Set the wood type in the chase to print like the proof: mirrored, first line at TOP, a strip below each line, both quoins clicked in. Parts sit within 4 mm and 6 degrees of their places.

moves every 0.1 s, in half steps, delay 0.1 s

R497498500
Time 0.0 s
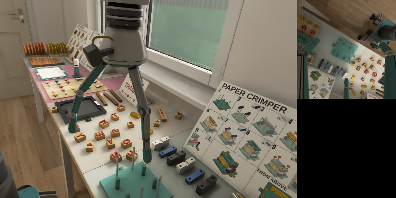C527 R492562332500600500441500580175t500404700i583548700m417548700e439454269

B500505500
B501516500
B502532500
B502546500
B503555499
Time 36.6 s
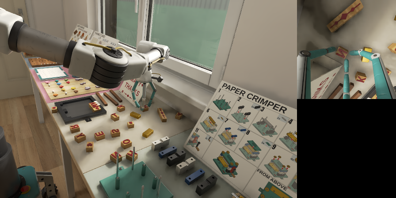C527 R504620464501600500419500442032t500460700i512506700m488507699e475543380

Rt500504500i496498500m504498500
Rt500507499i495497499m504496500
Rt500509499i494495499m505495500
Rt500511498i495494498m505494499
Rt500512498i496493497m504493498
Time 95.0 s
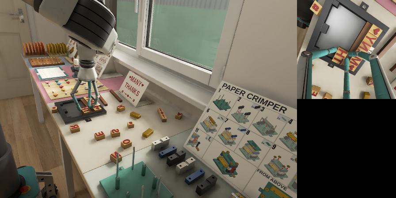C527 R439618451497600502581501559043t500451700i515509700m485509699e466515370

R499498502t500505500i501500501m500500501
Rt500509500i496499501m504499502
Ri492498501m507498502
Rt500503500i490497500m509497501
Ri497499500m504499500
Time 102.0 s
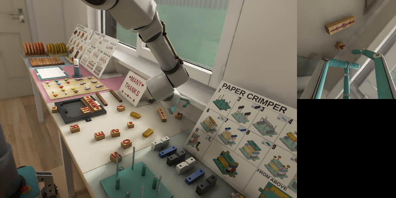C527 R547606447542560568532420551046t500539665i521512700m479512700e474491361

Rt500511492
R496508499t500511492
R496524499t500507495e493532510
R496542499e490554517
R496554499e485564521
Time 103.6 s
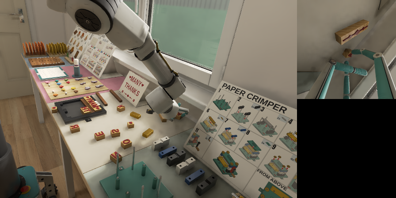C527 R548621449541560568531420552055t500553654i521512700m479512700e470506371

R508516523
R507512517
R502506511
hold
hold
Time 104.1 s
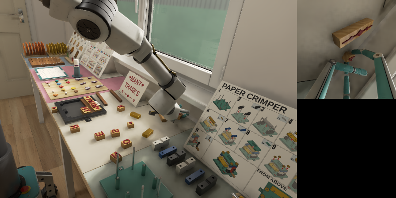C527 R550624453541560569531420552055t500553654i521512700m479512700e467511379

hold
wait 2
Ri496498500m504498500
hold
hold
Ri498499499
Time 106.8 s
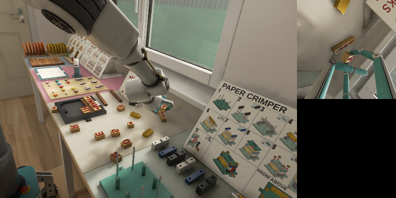C527 R526611447541561568531421552049t500553654i517509698m482509699e466505338

R432524542e450592477
R436544540501502498500e452590498
R456556527
R479552515
R494542501
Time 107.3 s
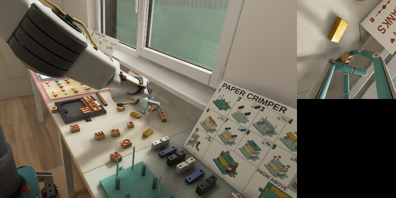C527 R515620454542560568532420552049t500553654i517509698m482509699e457522337

R496532499
hold
hold
R497498500
hold
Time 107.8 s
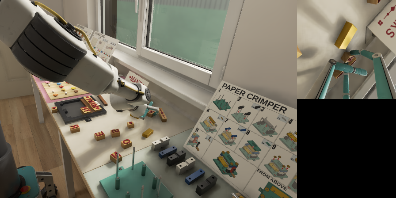C527 R515624454542560568531420551049t500553654i517509698m482509699e457524339

hold
Ri508505500m492505500
Ri513507500m487507500
Ri513507499m487507499
Ri504502500m496502500
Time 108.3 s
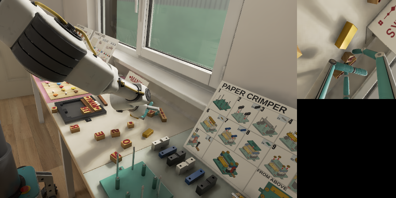C527 R515624454542560568532420551066t500553654i529515698m471515698e457524339

Ri496499501m504499501
Ri494498501m506498501
Ri495498501m505498501
hold
hold
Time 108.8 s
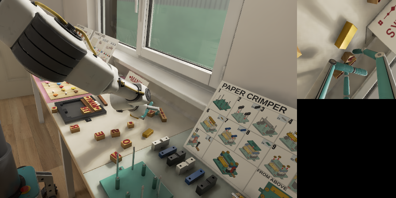C527 R515624454542560568532420551059t500553654i523513699m476513700e457524340

hold
R494476501
R494456501500502500500
R493434503499510502500
R491430506495520504500
R492446504494526505500
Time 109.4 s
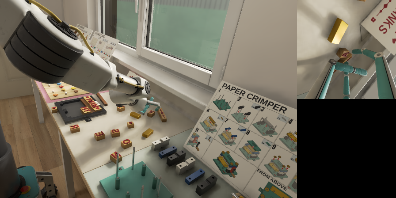C527 R515615454545562565535421551058t500553654i523513699m477513700e455525334

R495468504494530505500e477530498
R496488502494530505500
R496494505494530505500
R496494505494530505500
R491494509494530505500e507508532
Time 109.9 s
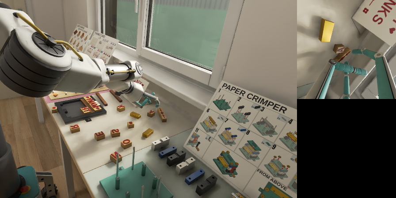C527 R515612454554567551550425545058t500553654i523513699m477513700e450532336

R491494509493532507500e548460547
R497494508492544511500e571436573
R502494504489562515500e553460595
R500494507490580520500
R495494511491594526500e513504635
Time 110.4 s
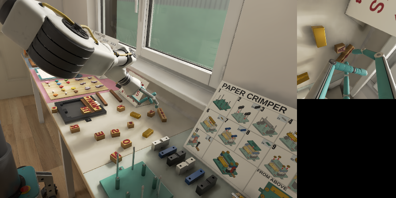C527 R515612453562574524570433525058t500553654i523513699m477513700e459526352

R496494512495602531500e519478654
R501492513498606533500e523452662
R505490511504608532500e511452649
R504490508508608530500
R505492504515608528500
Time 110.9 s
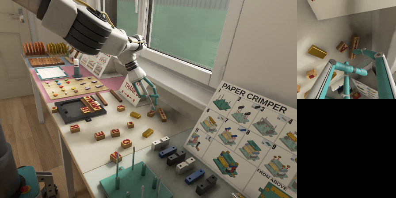C527 R515612453543588480579452462058t500553654i523513699m477513700e461519384

R503494502520608527500
R504496498524608522500
R504496495527606517500
R503496492529606511500
R503496492531606505500
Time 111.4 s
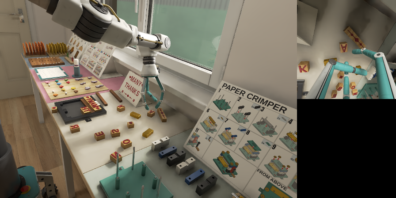C527 R514612452507597476527475407058t500553654i523513699m477513700e459515398

R501496491532604501500
R499496492530600497500
R497498490526590494500e501540427
R496504495520570492500
R495508496514548495500
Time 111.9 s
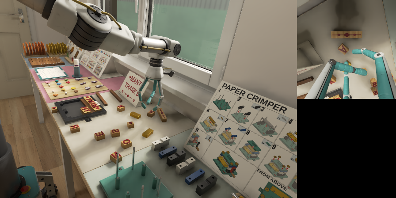C527 R514613452499600497457496410058t500553654i523513699m477513700e460521385

R496506499508526496500
hold
hold
hold
Rt500496506i496498500m504498500
Rt500484517i492496500m508496500
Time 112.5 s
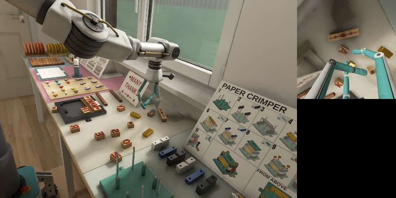C527 R514614452500600500447500415058t500553654i523513699m477513700e460524382

Rt500484517i493496500
Rt500483516
Rt500481515
Rt500480514
Rt500479513
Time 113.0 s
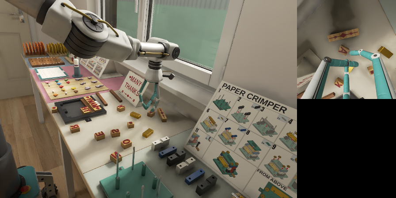C527 R514614452500600500447500415028t500525682i515509699m484509700e460523382

Rt500478511
Rt500478510
Rt500481506
Rt500483504
Rt500484502
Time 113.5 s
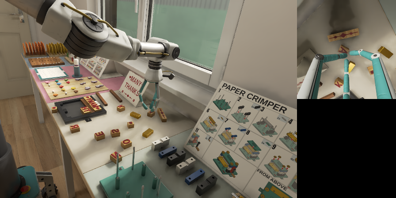C527 R514614452500600500447500415017t500491698i515509699m484509700e460523382

Rt500484501
R498500499t500485501
R498510496t500484500
R495522494498500499500t500484500
R495530494t500488499
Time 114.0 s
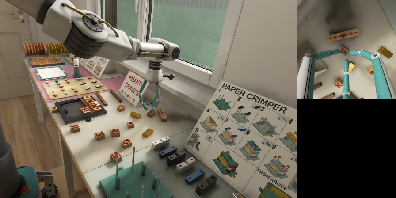C527 R514615452500600500447500415035t500464700i515509699m484509700e459524382

R495528496
R497518500t500498500
R497506500500502500500
hold
hold
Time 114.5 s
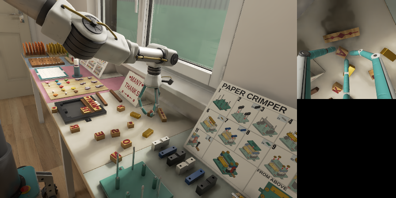C527 R514620451500600499447500415041t500455700i515509699m484509700e458525384

hold
Rt500509500i492495500m508495500
hold
hold
Rt500505500i496498500m504498500
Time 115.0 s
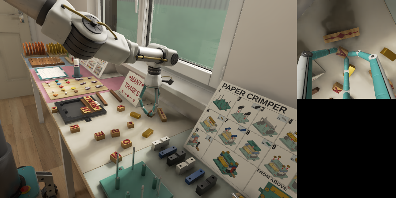C527 R514620451500600500447500415026t500462700i508506700m491506700e458525383

Rt500507499i496497499m505496499
Rt500509499i495495499m505495499
Rt500511498i496494498m505494497
Rt500512497i496493497m504493496
Rt500513497i497492496m503492495
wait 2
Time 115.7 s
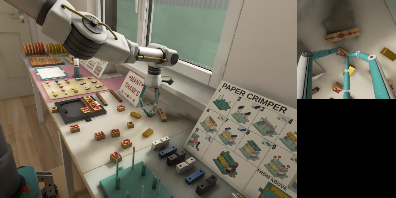C527 R514620451500600500447500415023t500463699i507505699m493505698e458525383

hold
R497474500
R494452501500496500500
R480432500500480500500
R454432502500458500500
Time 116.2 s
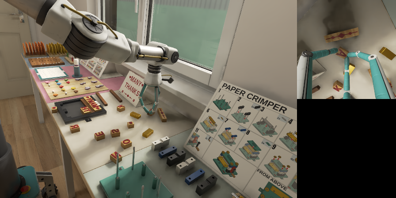C527 R513615451500600500448500415023t500463699i507505699m493505698e460524380

R419452503500422500500
R388474505499392502500
R369492507499374502500e492520453
R364498508499368502500
R363500509499366502500
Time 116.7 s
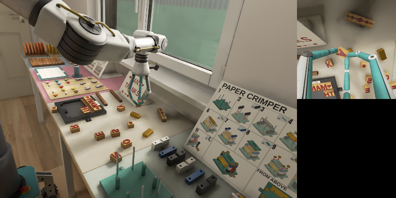C527 R493608452501600500515500401023t500463699i507505699m493505698e460526368

R361498508498366503500
R364498508498366503500
R364498508498366503500
R364498508500364503500e498502499
R364496508500366503500
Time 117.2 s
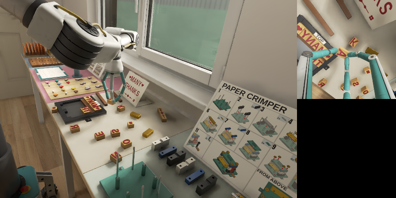C527 R463608454501600500593499463023t500463699i507505699m493505698e460526366

R368498506500370503500
R378500505499380502500
R402506506499404502500
R432512505499432502500
R463510503499464502500
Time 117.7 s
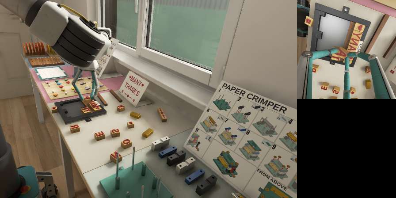C527 R437608456501600500587499550023t500463699i507505699m493505698e460526370

hold
hold
hold
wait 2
R498500499
R500500500
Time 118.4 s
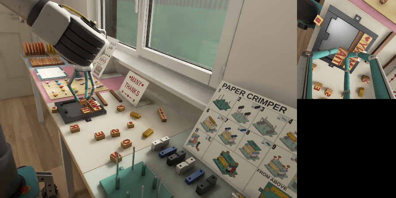C527 R434610456500600500581500559023t500463699i507505699m493505698e459526371

hold
hold
hold
R496512502503498502500
R494528501506498505500
R496538499506498505500
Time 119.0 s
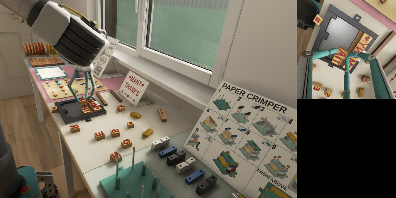C527 R435611456499600501581500559023t500463699i507505699m493505698e459527370

R498534499
R500526500
R503518500502500501500
hold
R503502500
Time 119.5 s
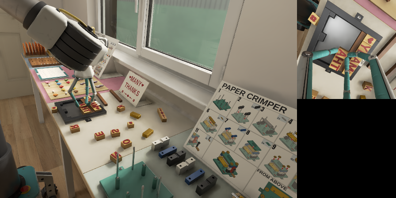C527 R435618456497600503580500560023t500463699i507505699m493505698e458529368

hold
hold
hold
Rt500488500i511506499m489506499
Rt500482499i509505498m491505498
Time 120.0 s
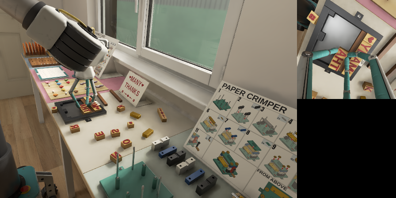C527 R435618456497600504580500560026t500462699i508506698m492506697e458529368

Rt500481500i509506498m491506498
Rt500496500i504503501m496503501
R497498500t500507501i501500502m497502504
Rt500510500i499499502m503498503
Rt500507500i497498502m507497503
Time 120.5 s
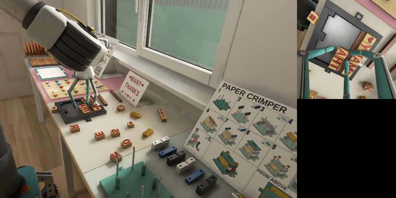C527 R435618456497600504580500560044t500453699i517511698m484509698e458529368

Ri498499501m507498503
Ri498499500m501500500
Rm497501499
Rm496502498
Ri501500500
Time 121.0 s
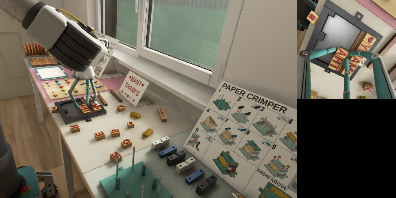C527 R435618456497600504580500560038t500456699i514509699m487509699e458529368

Rm498500500
R497494500
R498476499
R501456496500508500500e507490487
R512450477498540499500e506492465
R524458453498578499500
